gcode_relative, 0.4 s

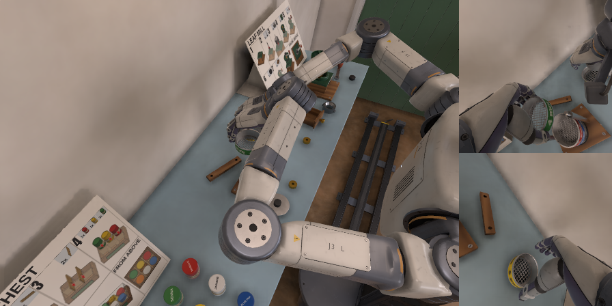R 608 -140 923, 4 -11 -99, 94 34 0, 92, tips 15 -7 125, 22 101 125, 4 101 125, -13 101 122, -27 99 105. L 531 42 1062, 1 12 -99, -100 2 0, 73, tips 15 -3 124, 21 -90 126, 4 -92 125, -12 -88 122, -27 -86 110. Base. Camera 311 505 1657, 33 -52 -79, -87 -50 -3

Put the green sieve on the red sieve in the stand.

T1 G91 G1 X0.0 Y0.0 Z0.0 A0.0 B0.0 C0.0 S92.1
T2 G91 G1 X-26.7 Y-4.0 Z3.1 A0.0 B-0.4 C0.9 S57.9
